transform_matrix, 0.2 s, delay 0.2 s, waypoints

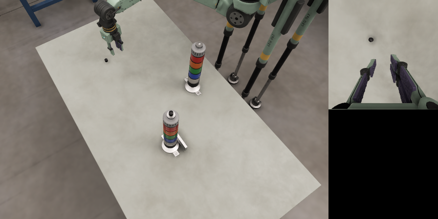R 754 -286 102, -1 0 -100, -97 -26 1, 37. Base. Camera 1010 578 1117, -24 -38 -89, -84 55 -1
matrix: 0.257 -0.966 -0.010 0.754 -0.966 -0.257 -0.001 -0.286 -0.002 0.010 -1.000 0.102; gripper: 0.037
base: 0.000 0.000 0.000

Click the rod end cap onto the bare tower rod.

matrix: 0.290 -0.957 0.003 0.806 -0.957 -0.290 -0.004 -0.325 0.004 -0.002 -1.000 0.052
base: 0.000 -0.001 0.000
